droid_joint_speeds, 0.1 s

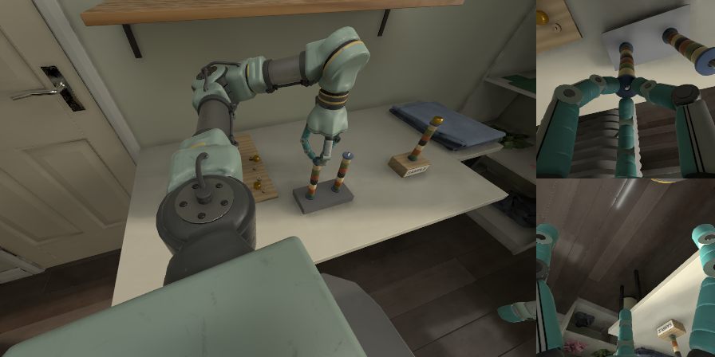R joints 117 18 -103 100 -96 98 138, 451 -34 227, 0 0 -100, 0 100 0, 142, tips 0 -82 147, 71 41 147, -71 41 147. L joints 88 81 -68 122 -131 137 0, 343 416 196, 0 0 -100, 99 15 0, 17, tips 0 16 146, 14 -8 146, -15 -8 146. Torso joints 254. Base. Head 67 46. Camera 56 77 550, 26 64 -72, 92 -38 0

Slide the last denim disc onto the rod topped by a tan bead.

[0.00, 0.00, 0.00, 0.00, 0.00, 0.00, 0.00, 0.00, 0.000, 0.000, 0.000, 0.000, 0.000, 0.000, 0.000, 0.000, 0.000, 0.00, 0.00, 0.00, 0.00, 0.00, 0.00, 0.00, 0.88, 0.000, 0.090, 0.030, 0.090, -0.050, 0.030, -0.090, -0.050, 0.030, 0.000, 0.000, 0.000, 0.00, 0.00, 0.00]
